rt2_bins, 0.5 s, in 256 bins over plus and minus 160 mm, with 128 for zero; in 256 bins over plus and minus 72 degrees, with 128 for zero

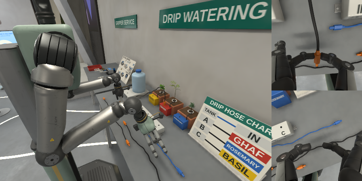R 399 -329 938, 43 -14 -89, -30 -95 0, 28, tips 0 -24 129, 23 102 129, 0 22 130, -23 103 129. L 399 173 865, 11 -1 -99, -18 -98 -1, 10, tips 0 17 129, 23 -89 140, 0 -11 128, -23 -82 143. Base. Camera 115 -714 1452, 38 80 -46, 90 -44 -3

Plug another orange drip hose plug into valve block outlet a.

0 128 128 128 128 128 128 199 128 128 128 128 128 128 128 128 128 128 128 128 161 75 159 118 77 107 255 128 127 127 128 134 131 128 128 129 128 130 129 128 128 128
